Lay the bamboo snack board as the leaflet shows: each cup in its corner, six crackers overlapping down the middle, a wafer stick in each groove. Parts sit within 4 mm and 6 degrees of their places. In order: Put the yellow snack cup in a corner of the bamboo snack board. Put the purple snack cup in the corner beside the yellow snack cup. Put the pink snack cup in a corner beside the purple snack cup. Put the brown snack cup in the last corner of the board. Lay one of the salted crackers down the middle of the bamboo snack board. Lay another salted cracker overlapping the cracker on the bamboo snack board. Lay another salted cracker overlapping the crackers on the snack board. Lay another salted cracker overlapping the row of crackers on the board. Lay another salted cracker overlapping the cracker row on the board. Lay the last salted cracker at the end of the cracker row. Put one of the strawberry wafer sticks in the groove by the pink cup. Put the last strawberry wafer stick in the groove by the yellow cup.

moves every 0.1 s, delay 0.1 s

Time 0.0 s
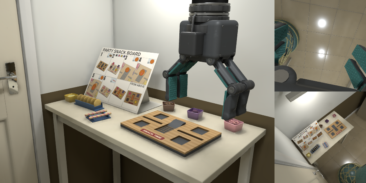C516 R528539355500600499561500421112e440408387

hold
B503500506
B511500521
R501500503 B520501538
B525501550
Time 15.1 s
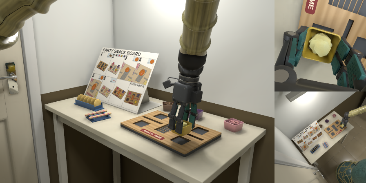C516 R537586445493599507574500567055e523452350

R498518504
R499519504
R500515502
R499510500
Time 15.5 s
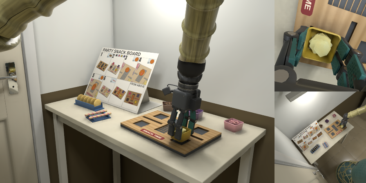C516 R537593446493599507574501567055e524454354

R499505500
hold
R499503501
hold
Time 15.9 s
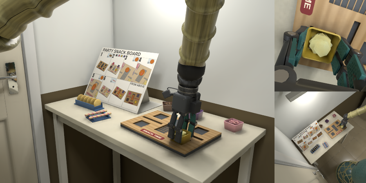C516 R537595446493599507574500567055e525456356

hold
R499499500500500500500
hold
hold
hold
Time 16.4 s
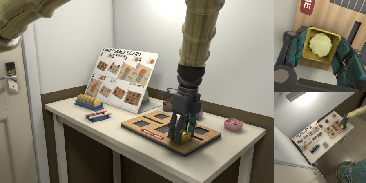C516 R537596446493599507574501567055e525456356

R499500501500500500521
hold
hold
hold
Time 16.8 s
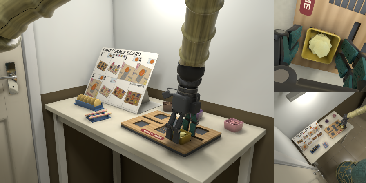C516 R537596446493599507574501567076e525456356

R500498500
R499490501
R499480502
R504473513500499499500
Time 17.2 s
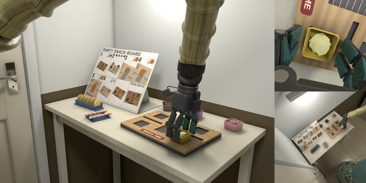C516 R537593446493599507574501567076e524455356

R511471527499498498500
R518482541498497498500
R522496549498497499500e505513542
R524504553498497499500e506519547
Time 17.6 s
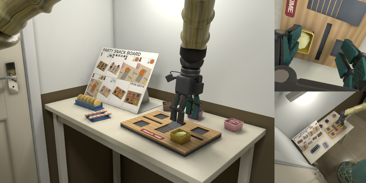C516 R543583460495600505572500570076e522452362

R525507552499497498500e504520550
R524508553499497497500e501521550
R523508554499497497500e500525550
R523510553499497497500
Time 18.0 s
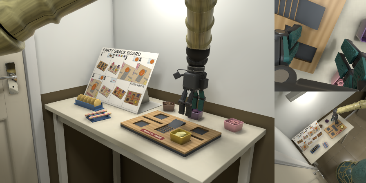C516 R553586483497600502569501573076e524461384

R524510551500497497500
R521509545500498498500
R516507536500498498500
R509504521
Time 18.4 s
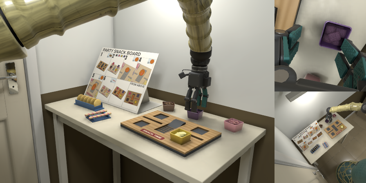C516 R562590504498600500566501575076e523474405

R503501508
hold
hold
R499508503500499499500
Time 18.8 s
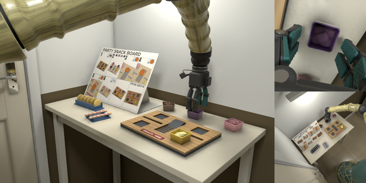C516 R564591508500600500565500576076e521477411

R498516506
R499519505
R500514502
R499508500
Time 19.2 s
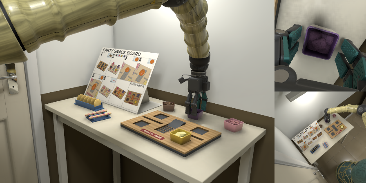C516 R564598510500600500564500577076e521481413

R499502500500499500475
hold
hold
hold
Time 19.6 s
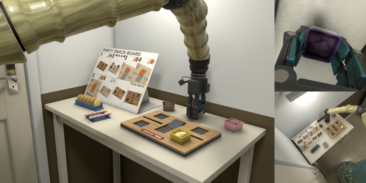C516 R564599510500600500564500577055e521482414

R500497500
R499486500500501499495e501494495
R499473498e500485490
R497463485500502500500e500473480
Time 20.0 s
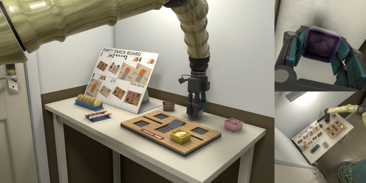C516 R564595510501600500564499577055e522481413

R495462469500504501500
R494475453500505501500
R492491441500505501500
R491503438499505501500
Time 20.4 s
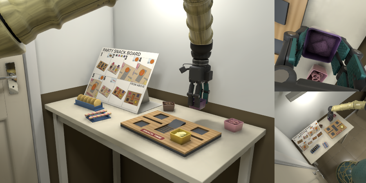C516 R562583494501600501569499573054e522467399

R492507439499505501500
R492507447499504500500e504488459
R493506459499503500500
R496504477
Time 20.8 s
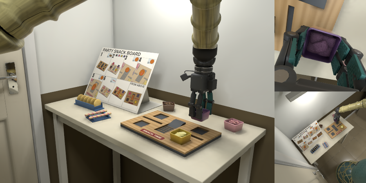C516 R559585469501600501573499568054e524458379

R499502493
hold
hold
R499509499
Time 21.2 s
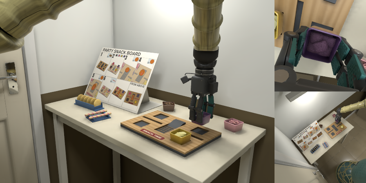C516 R558586466501600500574500567054e524457375

R499519499500501501500
R500520500
R500515501
R499509500
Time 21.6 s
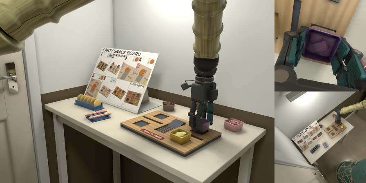C516 R558593465500600499574501567054e526461377

R499505500
R499502500
R499501500
hold
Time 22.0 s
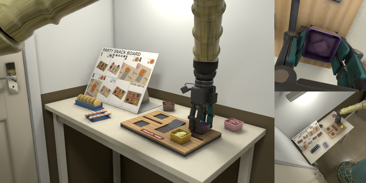C516 R558596465500600500574500567054e526462378

hold
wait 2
R499499500500500500521
hold
hold
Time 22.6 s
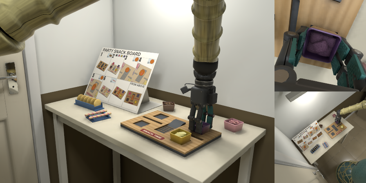C516 R558596465500600500574500567058e526462378

hold
R500494500
R500483501
R506474502500501500500
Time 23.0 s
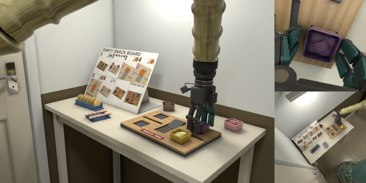C516 R558595465500600500574500567076e526461378

R518470505501503500500e499497492
R533479509500504500500e504508500
R546496512500505500500
R553510514500506500500
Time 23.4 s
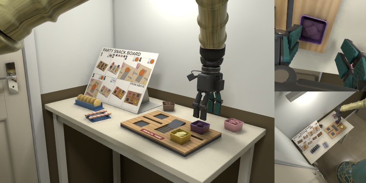C516 R566584468500600500577500564076e526460376

R553515515500505500500
R548514513500504500500
R539512511500504499500
R525509506501503498500
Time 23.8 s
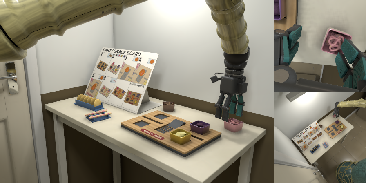C516 R589589474498600500581501558076e530475386

R510503503
hold
R499498501500500499500
R499500501
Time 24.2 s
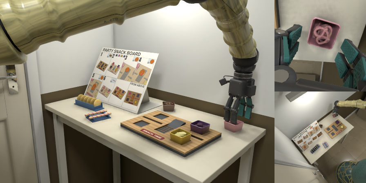C516 R595591476500600501583500556076e530480390

R498504504
R495511510500499500500
R494516511499498500500
R497518506
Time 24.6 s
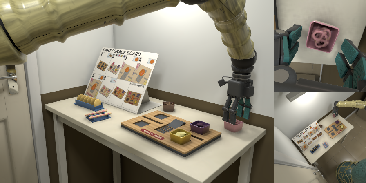C516 R594593478500600500583500556076e530481392

R499514502e501509501
hold
R499500499500500499475
hold
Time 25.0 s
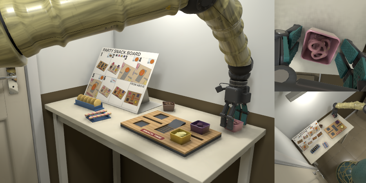C516 R594599479500600499582501557076e530485394

R499499501500500500500
hold
hold
hold
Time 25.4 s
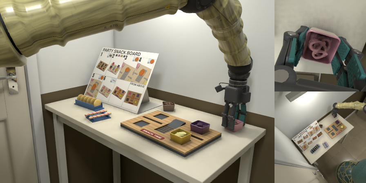C516 R594599480500600500582500557055e530485394

R499493500
R499481500
R490469503500499500500
R475461509500498500500
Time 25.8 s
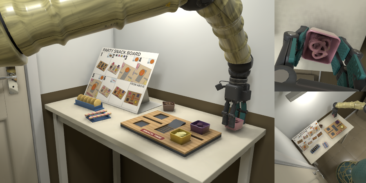C516 R594596480500600500582500557055e530482394

R460467515500497500500
R448481519500497500500e489473500
R442494520499497501500e489478505
R441499520499497501500e488480510
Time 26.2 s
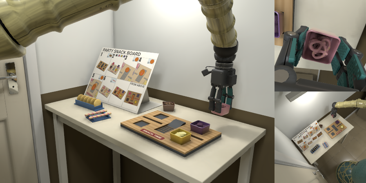C516 R578583485501600500580499560055e526469392

R441500522500497501500
R440502522500497501500
R440503521500497501500
R441504520e485487519
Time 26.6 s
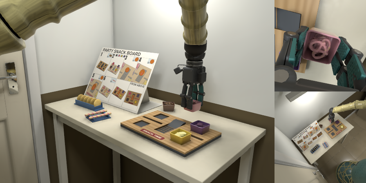C516 R552583494501600499577500564055e519460398

R446504518500498500500e486490518
R455504515500497500500e487493517
R470503511e491496512
R487501505e497499505
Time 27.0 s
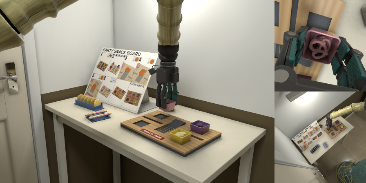C516 R528586501501600499574500567055e512455407

Re501500500
hold
hold
R500509500
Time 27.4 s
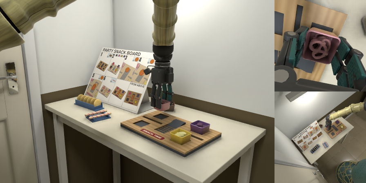C516 R525586502500600500574500567055e512455408

R501519499501499501500
R501521499
R501515499
R499509500
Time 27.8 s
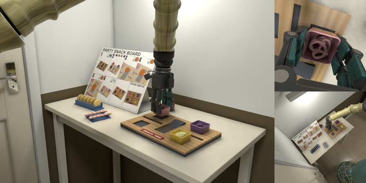C516 R525593502499600500574500568055e513459409

R498505500
R499502500
hold
hold
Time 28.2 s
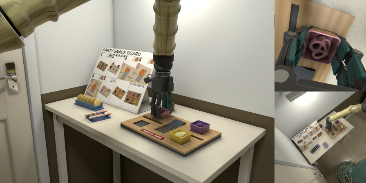C516 R525596502500600501574500568055e513460411

hold
R500500500500500500521
hold
hold
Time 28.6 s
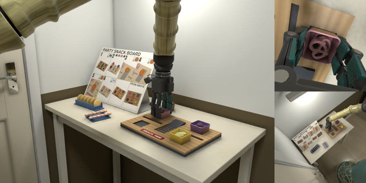C516 R525596502499600501574500568056e514460411

hold
R500494500
R500484500
R502474505501506500500
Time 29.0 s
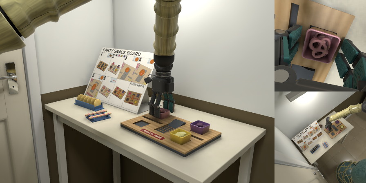C516 R525595502499600501574500568076e514460410

R506468515503517502500
R513473528504524504500
R519486540505528504500
R521502547507530503500e496518525
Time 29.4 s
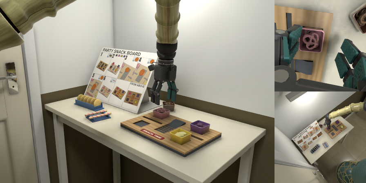C516 R528583508497600505587500550076e511455410

R518513548507530501500e494522530
R513517542507527501500
R507516536506522500500
R503512524504515499500
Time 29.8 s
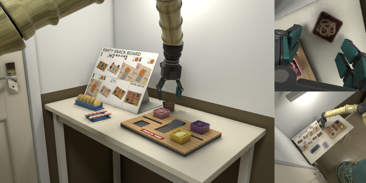C516 R536586528498599515600501508076e509464422

R501505510
hold
hold
R499501500501500500500
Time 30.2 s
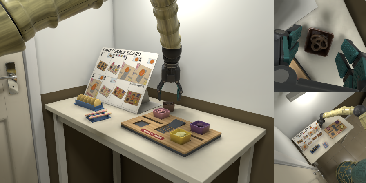C516 R537589535501598519600500495076e506467428

R499501500
hold
R500504500
R499514500500500499500
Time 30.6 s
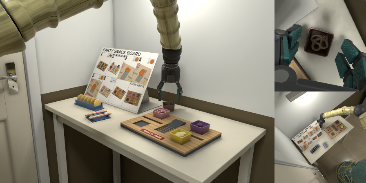C516 R537590535501598520600501495076e507467427

R498520500
R498519499
R500513499
hold
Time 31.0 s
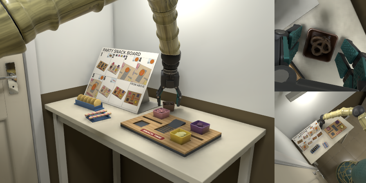C516 R536597534501598519600500495076e507470430

R499501500500500500475
hold
hold
hold
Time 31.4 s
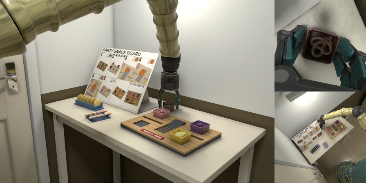C516 R536598534501598520600500495055e507471430

hold
R500500500500500500495
R500493499
R500482495500502500500
R500471483500507500500
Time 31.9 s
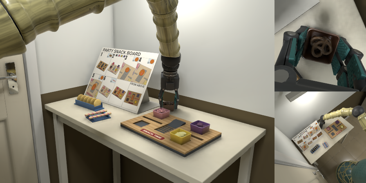C516 R536598534501598520600500495055e507471430

R499466465500514500500
R490469452500519500500
R476478448499521500500
R465487450499521501500e466449490
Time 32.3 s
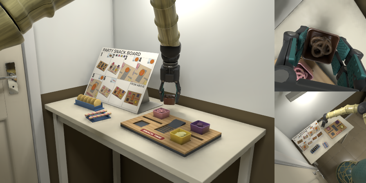C516 R535585520505598520597500475055e502452421

R459494453499521501500e460455497
R457499453498521501500e453461506
R455504453498522500500e449466513
R458507459499520500500e453475515
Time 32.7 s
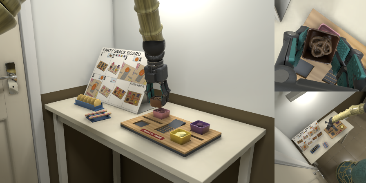C516 R519582498511598517584500446055e484431419

R465509466499516501500e460484516
R477509476499511501500e474492512
R490504489e490497506
Re499500502
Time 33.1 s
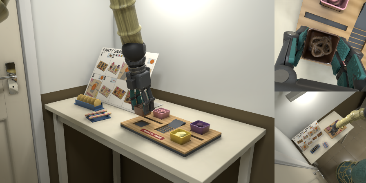C516 R504585483515598514568500427055e467423425

R500500501
hold
hold
R500510499500501500500
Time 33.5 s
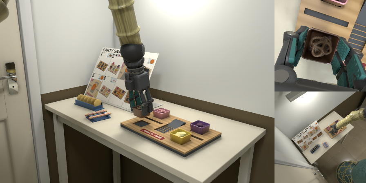C516 R504585482515598513567500426055e467423426

R500520499
R501521500
R500515500
R499509499
